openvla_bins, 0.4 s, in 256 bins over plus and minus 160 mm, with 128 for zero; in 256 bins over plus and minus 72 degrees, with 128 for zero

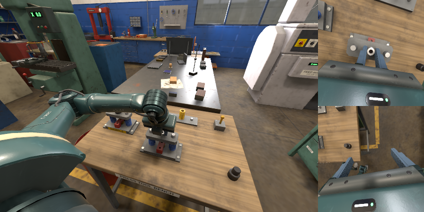R 437 140 228, 6 49 87, 99 8 -11, 110. L 13 107 499, 11 55 83, 96 16 -23, 23. Base. Camera 488, 0 -82 -58

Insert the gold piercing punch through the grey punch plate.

128 128 128 128 128 128 255 128 130 129 128 128 128 82 128 128 128
